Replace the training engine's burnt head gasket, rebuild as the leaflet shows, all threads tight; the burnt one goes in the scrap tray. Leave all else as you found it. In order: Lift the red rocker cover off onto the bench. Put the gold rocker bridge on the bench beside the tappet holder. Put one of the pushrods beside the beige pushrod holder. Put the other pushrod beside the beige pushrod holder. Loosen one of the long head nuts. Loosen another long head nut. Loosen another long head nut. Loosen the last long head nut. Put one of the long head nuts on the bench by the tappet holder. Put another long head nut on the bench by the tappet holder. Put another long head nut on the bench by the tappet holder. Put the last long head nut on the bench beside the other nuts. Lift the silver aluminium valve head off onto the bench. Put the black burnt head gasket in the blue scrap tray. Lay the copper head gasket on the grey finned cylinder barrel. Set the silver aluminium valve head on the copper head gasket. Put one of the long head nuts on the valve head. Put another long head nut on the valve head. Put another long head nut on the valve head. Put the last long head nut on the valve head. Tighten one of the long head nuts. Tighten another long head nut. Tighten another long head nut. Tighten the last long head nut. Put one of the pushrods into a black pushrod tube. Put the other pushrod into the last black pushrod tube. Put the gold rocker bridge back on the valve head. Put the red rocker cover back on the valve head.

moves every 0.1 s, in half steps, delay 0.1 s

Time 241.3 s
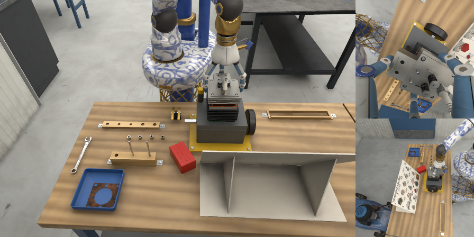C544 R528622421501600499494499400107t500444648i556530648m443530648e493520484

R499506502i449487491
R499506502
R500506500t500516499m552486491
Ri450487491
hold
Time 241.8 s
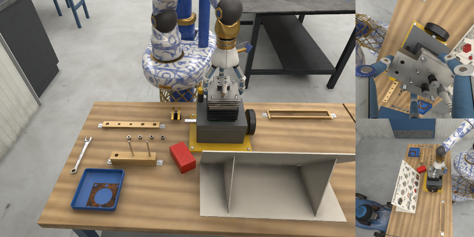C544 R528624421501600499494499400107t500444648i556530648m443530648e493520483

hold
R500500500500500500500t500515499i453488493m548487493
Rt500508501i468490499m537487498
Rt500496502i481498503m518497503
Rt500482500i501505502m497506502
Rt500476498i510508499m488510499
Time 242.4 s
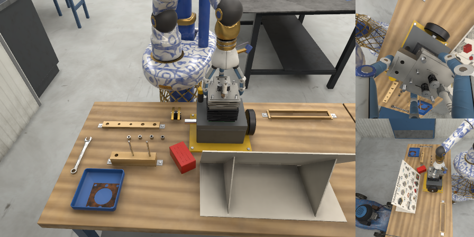C544 R528624421501600499494499400108t500443649i557530648m443530648e493521483

Rt500483497i510508498m490508498
Rt500491498i512507497m490506497
Rt500496499
Rt500496499
hold
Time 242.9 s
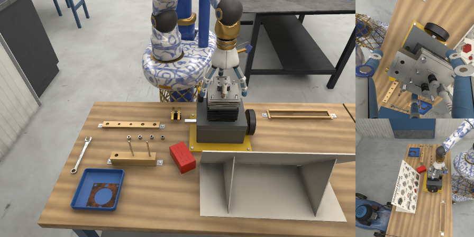C544 R528624421501600499494499400142t500418647i570541647m430541646e493521483

R499492502t500501500
R499480502t500501500
R498460499
R498438499
R497434501
